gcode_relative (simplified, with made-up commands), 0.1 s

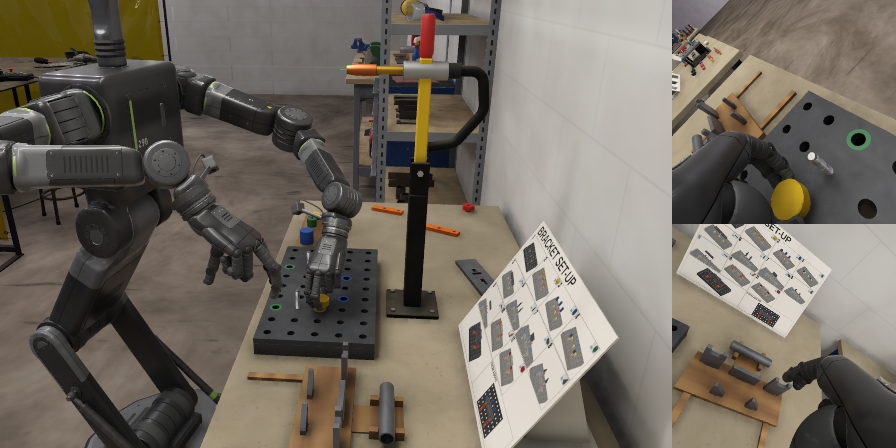R 462 -382 222, 0 0 -100, 100 0 0, 96, tips 15 -12 123, 24 105 124, 6 106 125, -10 40 66, -22 39 60. L 496 -74 30, -1 0 -100, 5 100 0, 33, tips 15 -24 124, 23 -72 125, 6 -73 125, -10 -42 56, -22 -42 51. Base. Camera 834 -1127 670, -25 89 -39, 96 28 0

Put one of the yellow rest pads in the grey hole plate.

T2 G91 G1 X0.2 Y0.3 Z-2.4 A0.0 B0.0 C0.0 S18.0
